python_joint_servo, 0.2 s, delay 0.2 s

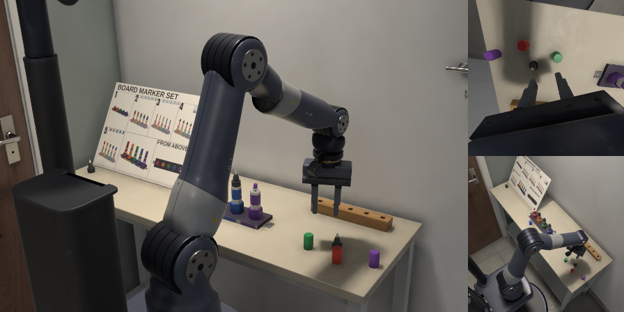R joints 11 29 88 1 63 -35, 490 -80 100, 0 1 -100, -40 92 1, 39. Torso joints 454. Base. Camera -554 -592 693, 75 56 -37, 59 -81 -3
arm.servo_j([0.190, 0.511, 1.528, 0.012, 1.106, -0.604])
arm.gripper.move(0.039)
torso.move(0.454)
base.move(0.000, 0.000, 0.000)

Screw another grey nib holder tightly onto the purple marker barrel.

arm.servo_j([0.258, 0.554, 1.530, 0.004, 1.058, -1.003])
